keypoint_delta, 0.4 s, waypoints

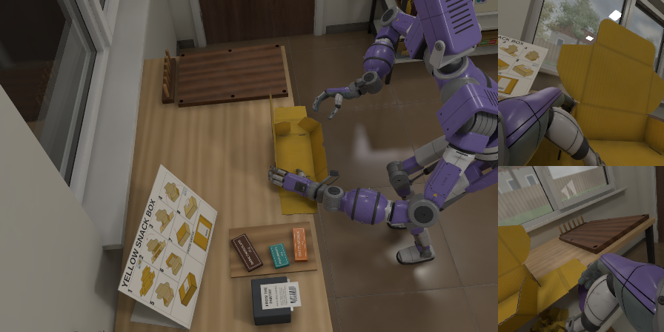R 196 1402 1318, -56 58 -59, -72 1 69, 61, tips 15 9 124, 21 84 126, 4 84 125, -12 85 122. L 31 1397 1025, -34 49 80, 89 44 11, 89, tips 24 5 124, 22 -99 125, 4 -100 126, -12 -100 122. Base. Camera 1429, -6 80 60, 100 7 0

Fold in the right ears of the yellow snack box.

R485545490497500503503500497t499500500i499500500m500501500 L503509504507507498496502501t488511496i500502500m500500500r500500500 B500500500
